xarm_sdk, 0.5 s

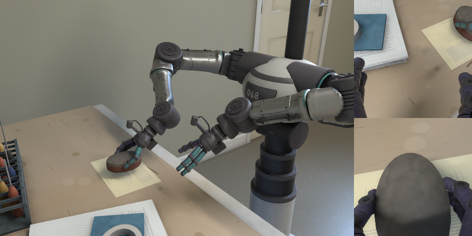R 480 -149 44, 78 -14 -62, -18 -98 0, 57, tips 0 -36 96, 8 31 97, -8 33 97. L 421 50 117, 66 -42 -62, -57 -82 -6, 83, tips 0 50 96, 8 -49 97, -8 -49 97. Camera 808 587 513, -52 -75 -40, -82 58 -1
right.set_servo_cartesian([479.8, -148.9, 43.7, 179.6, -52.0, -9.8])
right.set_gripper_position(587)
right.move_thumb(0.0, -36.4, 96.4)
right.move_index(7.6, 31.3, 97.0)
right.move_middle(-7.6, 33.4, 96.8)
left.set_servo_cartesian([421.1, 50.1, 117.0, -174.9, -51.5, -39.1])
left.set_gripper_position(850)
left.move_thumb(0.0, 49.7, 96.0)
left.move_index(7.6, -49.3, 96.7)
left.move_middle(-7.6, -48.9, 97.1)

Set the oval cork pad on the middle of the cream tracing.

right.set_servo_cartesian([480.6, -151.3, 21.4, 179.6, -52.0, -9.8])
right.set_gripper_position(432)
right.move_thumb(0.0, -18.9, 95.8)
right.move_index(7.6, 18.9, 96.0)
right.move_middle(-7.6, 19.1, 96.0)
left.set_servo_cartesian([421.1, 50.0, 117.0, -174.9, -51.5, -39.1])
left.move_thumb(0.0, 49.4, 96.0)
left.move_middle(-7.6, -49.2, 97.0)
